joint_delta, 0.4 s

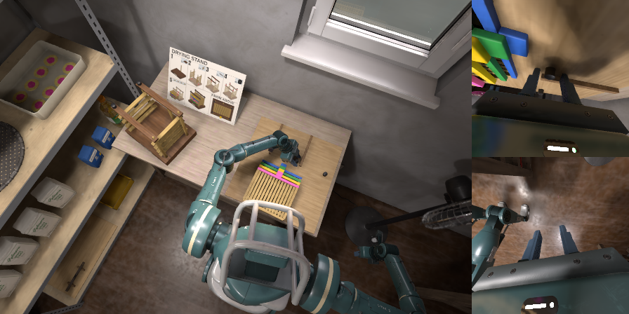R joints 70 94 -107 107 86 -58 -5, 268 -470 477, -8 8 -99, 31 -95 -10, 36. L joints 72 11 -89 50 109 -56 -63, 576 -30 528, 0 -58 -82, 100 -1 1, 40. Torso joints 392. Base. Camera 6 66 1850, 33 14 -93, 40 -92 0

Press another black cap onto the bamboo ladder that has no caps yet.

L500500500500500500500462 B500500500
